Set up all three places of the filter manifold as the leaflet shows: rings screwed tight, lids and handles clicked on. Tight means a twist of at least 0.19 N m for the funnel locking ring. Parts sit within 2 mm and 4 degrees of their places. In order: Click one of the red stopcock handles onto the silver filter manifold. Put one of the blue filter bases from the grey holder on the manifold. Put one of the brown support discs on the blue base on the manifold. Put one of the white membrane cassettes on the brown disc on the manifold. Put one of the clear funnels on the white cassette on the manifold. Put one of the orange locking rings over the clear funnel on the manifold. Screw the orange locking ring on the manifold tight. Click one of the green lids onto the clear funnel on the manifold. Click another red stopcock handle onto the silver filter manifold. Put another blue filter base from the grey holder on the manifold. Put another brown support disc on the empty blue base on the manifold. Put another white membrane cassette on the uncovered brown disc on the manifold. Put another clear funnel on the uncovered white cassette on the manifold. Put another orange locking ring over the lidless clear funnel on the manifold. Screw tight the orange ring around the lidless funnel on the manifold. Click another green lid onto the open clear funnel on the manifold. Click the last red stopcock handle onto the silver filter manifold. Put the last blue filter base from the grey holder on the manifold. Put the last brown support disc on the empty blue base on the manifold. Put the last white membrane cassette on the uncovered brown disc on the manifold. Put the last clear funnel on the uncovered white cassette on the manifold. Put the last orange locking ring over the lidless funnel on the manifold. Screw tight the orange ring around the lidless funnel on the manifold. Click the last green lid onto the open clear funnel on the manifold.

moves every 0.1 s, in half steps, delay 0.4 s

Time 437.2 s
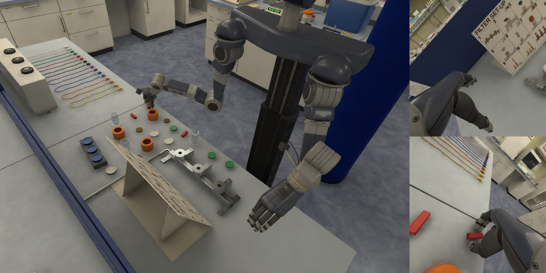C543 R428721549500600500442500581029t515524624i524568625m506567625r490540566l479539560e520687515 L555671349500600500587500548096t515512623i521394624m504394625r487393622l472396602e603681396

Rt500504500i500496500m500495500
Rt500504500i500496500m500495500
Rt500499500i500496500m500499500
Rt500499500i500496500
Ri500496500m500501499
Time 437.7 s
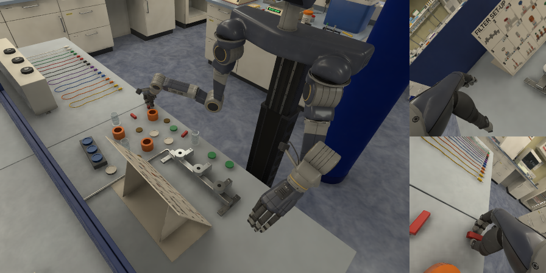C543 R428721549500600500442500581015t515530624i524561625m506558625r490540566l479539560e520687515 L555671349500600500587500548096t515512623i521394624m504394625r487393622l472396602e603681396

Ri500495500
Ri500495500
Rt500507498i499499499m500497499r500500499l500500499
Rt501513497i499498498m500495498r500500497l500500498
Rt502517495i499496497m499493497l501500497
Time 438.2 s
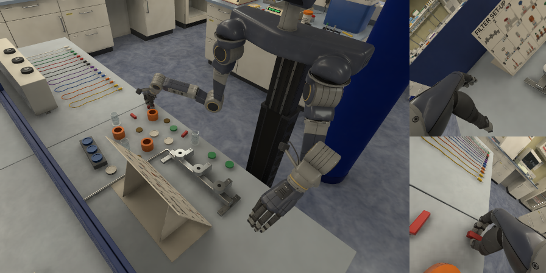C543 R428721549500600500442500581013t515529625i524556625m506558625r490540566l479539560e520687515 L555671349500600500587500548096t515512623i521394624m504394625r487393622l472396602e603681396

Rt502515496i499493497r500500497
Rr500500497l501501497
Rt501513496
Rr500500497l500500498
R502496501r499500497l500500498
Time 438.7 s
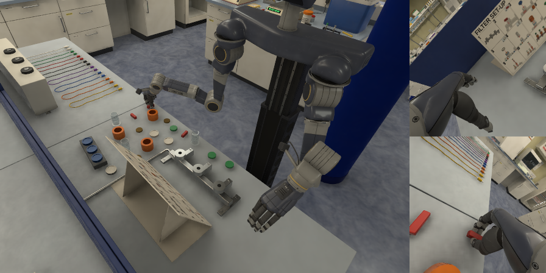C543 R428722549500600500442500581010t515532624i524556625m506557625r491540563l479539557e520687515 L555671349500600500587500548096t515512623i521394624m504394625r487393622l472396602e603681396

R502478499500498500500
R504456495500492500500r500501498l500501498
R510434480500484500500
R517418463500478500500
R526420443500474500500r499501499l500501499
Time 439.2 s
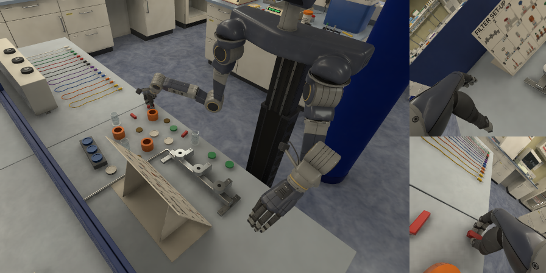C543 R428721549500600500441500581010t515532624i524556625m506557625r490540559l479540554e520687515 L555671349500600500587500548096t515512623i521394624m504394625r487393622l472396602e603681396

R533434426498472499500
R538448417498472499500
R539456414500472500500r500501499l500500499
R542464410500472500500
R543470408499474498500
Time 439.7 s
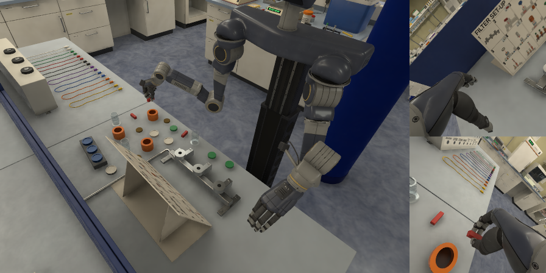C543 R432702539500600500427499569009t515532624i524556625m506557625r490541557l478541552e521687514 L555671349500600500587500549096t515512623i521394624m504394625r487393622l472396602e603681396

R545476407499474498500
R546480410500472500500
R548482410498472499500
R551484409498474499500
R552486411500474500500
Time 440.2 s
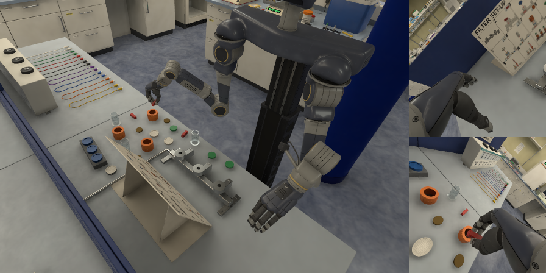C543 R443691514500600500412500548009t515532624i524556625m506557625r490542556l478542551e527688508 L555671349500600500587500549096t515512623i521394624m504394625r487393622l472396602e603681396

R554488412501474498500
R556490412499472498500
R559494416498472499500e525498495
R562494419498474499500e522498496
R564494419498474499500
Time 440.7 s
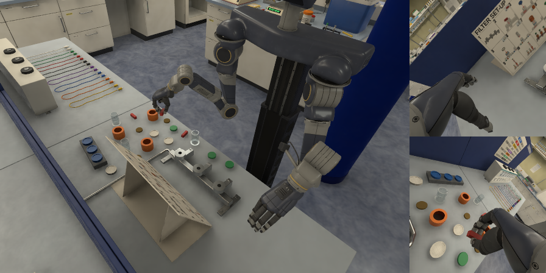C543 R457687488499600501403499524009t515532624i524556625m506557625r490542556l478542551e536688504 L555671349500600500587500548096t515512623i521394624m504394625r487393622l472396602e603681396

R566494420500472500500
R568496422500472500500
R569498425498474499500
R568500429499474498500
R556500446501478498500e405498504
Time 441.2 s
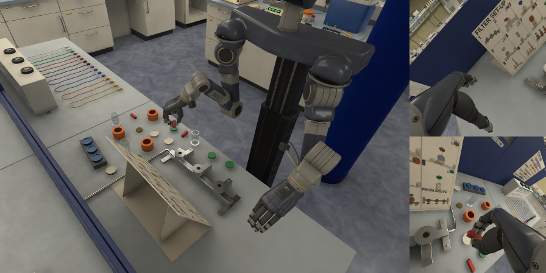C543 R474685464499600500400499498009t515532624i524556625m506557625r490542556l478542551e541688504 L555671349500600500587500548096t515512623i521394624m504394625r487393622l472396602e603681396

R541500462501484498500
R538500465499488498500i498492497r500501500e463498483
R537498467498488499500e495500475
R540498466498486499500e510502474
R540500466500486500500e512502474
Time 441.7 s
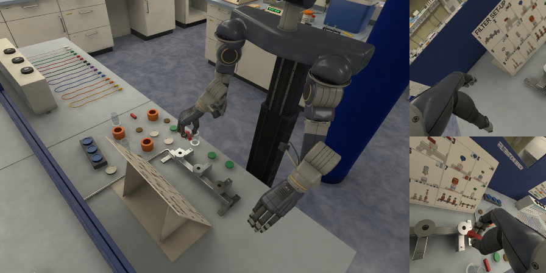C543 R491684445499600501403499475009t515532624i524556625m506557625r490542556l478542551e524688508 L555671349500600500587500548096t515512623i521394624m504394625r487393622l472396602e603681396

R542500467500486500500e512500474
R544500465500484500500e510500474
R558502455498480499500e506500466
R572504442498476499500e503498457
R579506438500474500500e502494452
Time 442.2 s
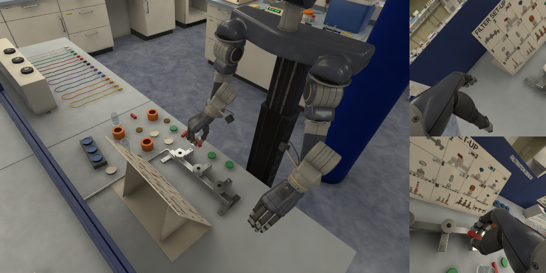C543 R501684436499600500407500463009t515532624i524555625m506557625r490543556l478542551e521688501 L555671349500600500587500549096t515512623i521394624m504394625r487393622l472396602e603681397

R582510437500472500500e501492454
R581520439499472498500
R575530446499474498500
R547522468498484499500
R517508493
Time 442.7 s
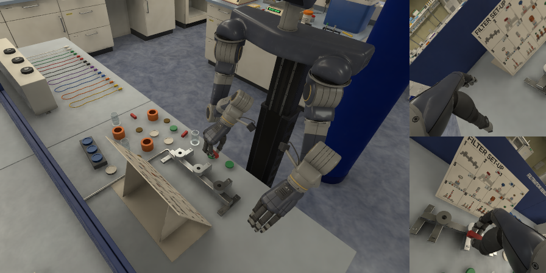C543 R519686420499600500417500445009t515532624i524555625m506557625r490543556l478542551e522687491 L555671349500600500587500548096t515512623i521394624m504394625r487393622l472396602e603681396

R501500502
hold
hold
hold
hold
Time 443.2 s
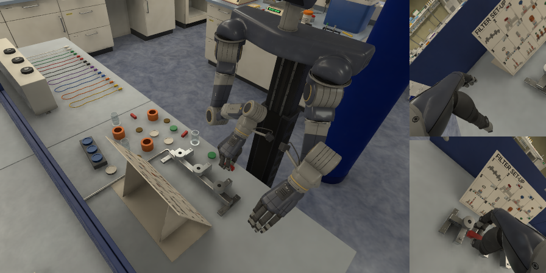C543 R532691410500600500426500433009t515532624i524555625m506557625r490543556l478542551e523686484 L555671348500600500587500548096t515512623i521394624m504394625r487393622l472396602e603681396

R499500504
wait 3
R507518498500494500500
R515534492500488500500
R512524493
R504508499
R501500502
